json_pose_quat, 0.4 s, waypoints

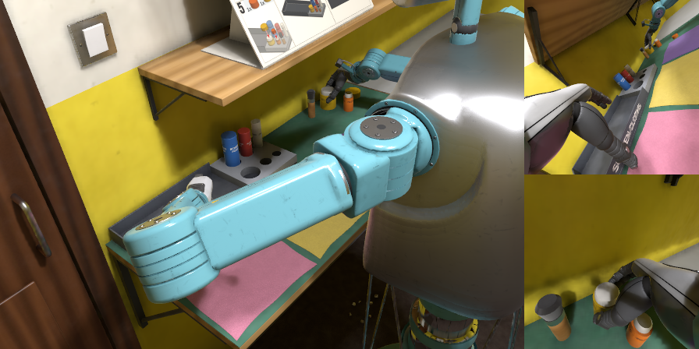R 624 -442 50, 49 32 -81, 58 -82 3, 62, tips 15 10 125, 21 87 126, 4 88 125. L 459 244 117, 27 -26 -93, -68 63 -37, 96, tips 15 12 123, 21 -106 124, 4 -106 125. Base. Camera -217 738 813, 57 -57 -60, -75 -66 -9
{"right": {"position": [0.624, -0.442, 0.050], "rotation": [0.082, -0.905, -0.292, -0.299], "gripper": 0.062, "thumb": [0.015, 0.010, 0.125], "index": [0.021, 0.087, 0.126], "middle": [0.004, 0.088, 0.125]}, "left": {"position": [0.459, 0.244, 0.117], "rotation": [0.075, -0.391, 0.900, -0.175], "gripper": 0.096, "thumb": [0.015, 0.012, 0.123], "index": [0.021, -0.106, 0.124], "middle": [0.004, -0.106, 0.125]}, "base": [0.000, 0.000, 0.000]}

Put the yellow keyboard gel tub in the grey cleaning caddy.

{"right": {"position": [0.626, -0.440, 0.046], "gripper": 0.066, "thumb": [0.015, 0.006, 0.125]}}
